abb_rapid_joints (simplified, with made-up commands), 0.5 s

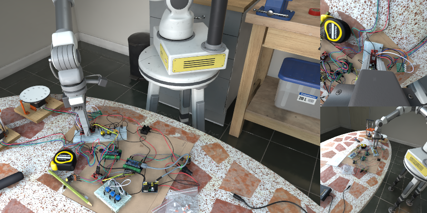R joints 9 71 63 105 -71 54 86, 387 305 26, -8 12 -99, -2 -99 -12, 19. Torso joints 263. Camera 313 984 625, -18 -77 -62, -97 22 1
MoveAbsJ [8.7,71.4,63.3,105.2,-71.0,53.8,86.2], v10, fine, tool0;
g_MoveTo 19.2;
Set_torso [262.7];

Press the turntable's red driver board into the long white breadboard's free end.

MoveAbsJ [8.3,70.4,60.6,106.5,-73.1,49.1,104.9], v30, fine, tool0;
g_MoveTo 9.4;
